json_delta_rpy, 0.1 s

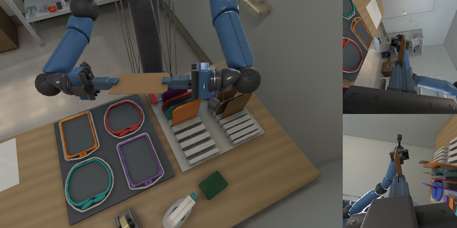R 510 -209 300, 35 93 11, 33 -1 -94, 1. L 568 -59 318, -35 -93 -12, -33 1 94, 1. Base. Camera 901 -142 741, -47 14 -87, 29 96 0

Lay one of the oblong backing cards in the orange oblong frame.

{"right": {"grip": 0.00}, "left": {"grip": 0.17}}
